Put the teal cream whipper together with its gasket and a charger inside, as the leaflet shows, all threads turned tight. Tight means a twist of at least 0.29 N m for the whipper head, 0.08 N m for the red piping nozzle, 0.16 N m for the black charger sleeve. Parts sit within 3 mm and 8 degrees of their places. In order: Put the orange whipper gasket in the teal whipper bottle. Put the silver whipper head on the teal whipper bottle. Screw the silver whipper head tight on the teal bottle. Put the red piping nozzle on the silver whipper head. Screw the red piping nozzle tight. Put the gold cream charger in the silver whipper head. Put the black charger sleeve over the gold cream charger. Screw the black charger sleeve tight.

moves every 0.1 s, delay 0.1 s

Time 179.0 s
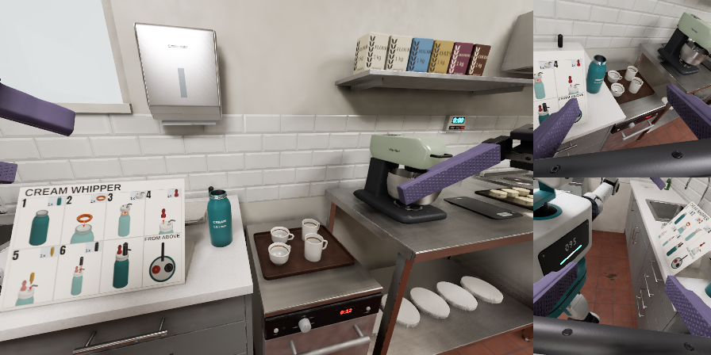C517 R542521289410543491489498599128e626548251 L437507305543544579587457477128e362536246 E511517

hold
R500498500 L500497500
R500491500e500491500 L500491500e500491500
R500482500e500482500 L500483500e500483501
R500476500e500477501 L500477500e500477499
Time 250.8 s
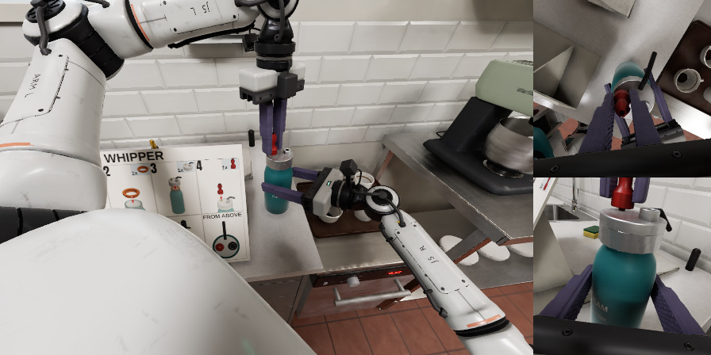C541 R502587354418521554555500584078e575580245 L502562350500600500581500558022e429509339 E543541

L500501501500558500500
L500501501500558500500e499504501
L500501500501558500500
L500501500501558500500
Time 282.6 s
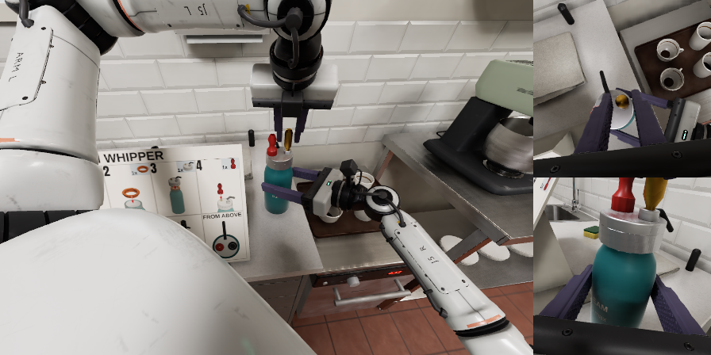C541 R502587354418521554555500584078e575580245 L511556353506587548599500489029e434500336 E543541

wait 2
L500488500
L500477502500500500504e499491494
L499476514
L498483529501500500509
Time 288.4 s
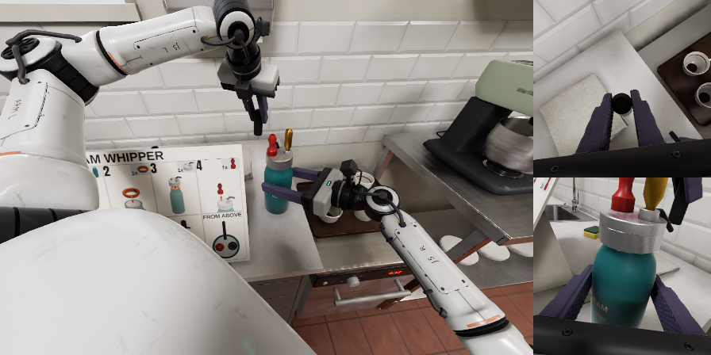C541 R502587354418521554555500584078e575580245 L494558387511586550594508466026e415518337 E543541

L510462455498508506500
L511463454498508505500e515471495
L513467452498509503500e513472493
L515476449497510497500e503484493
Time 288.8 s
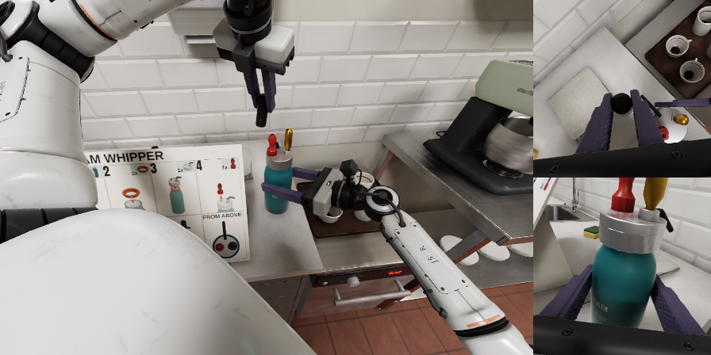C541 R502587354418521553555500584078e575580245 L498542367510587548588514455026e420508335 E543541

L516487448497511491500e494496494
L513496459497509489500
L509501473497506491500
L506502486497504495500
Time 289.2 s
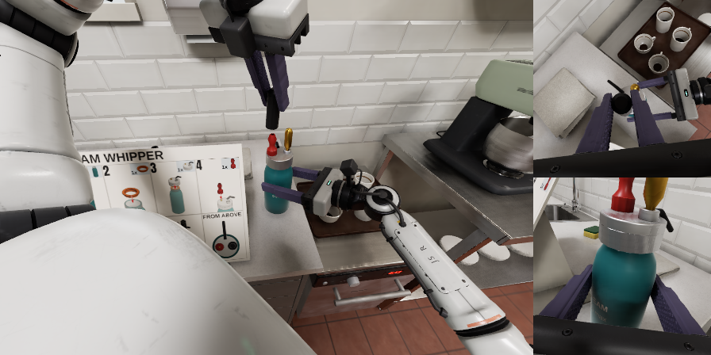C541 R502587354418521554555500584078e575580245 L504535347525586544582505443026e419504333 E543541

hold
hold
hold
L505501508
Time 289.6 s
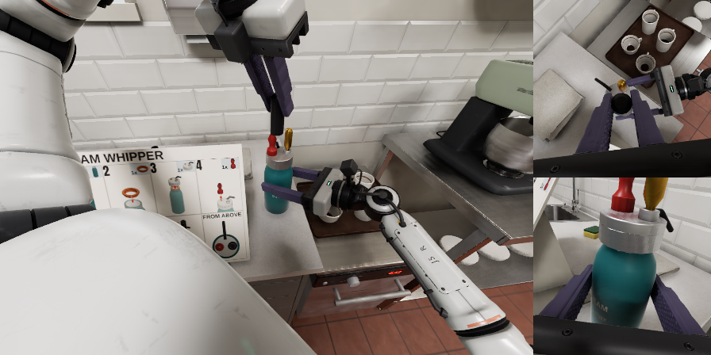C541 R502587353418521554555500584078e575580245 L505535343530586541580500440026e417506333 E543541

L511502515
L515503520
L516504522501500499500
L512510516
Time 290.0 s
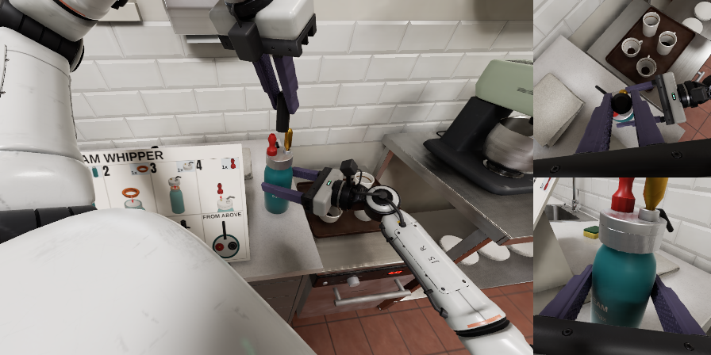C541 R502587353418521554555500584078e575580245 L509536349530586541580500440026e420505334 E543541

L506515509
L502518504
L500519501e496505501
L500520500e496504500
